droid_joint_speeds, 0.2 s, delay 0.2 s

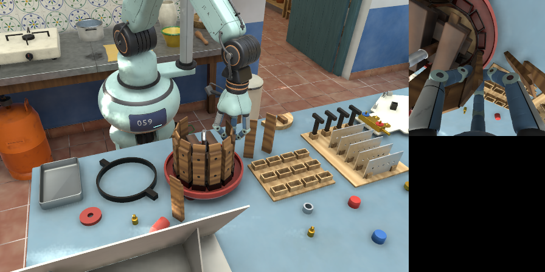R joints -21 24 102 -7 49 -64, 449 166 133, 0 -5 -100, 0 100 -5, 8, tips 0 -16 146, 6 8 143, -6 8 142. Torso joints 280. Base. Camera 1129 -180 687, -75 29 -59, 36 93 1

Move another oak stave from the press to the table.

[-0.09, -0.11, -0.13, 0.01, 0.25, 0.07, 0.80, 0.000, -0.008, 0.009, -0.017, 0.006, -0.016, 0.000, 0.000, 0.000, 0.000, 0.000, 0.000, 0.00]
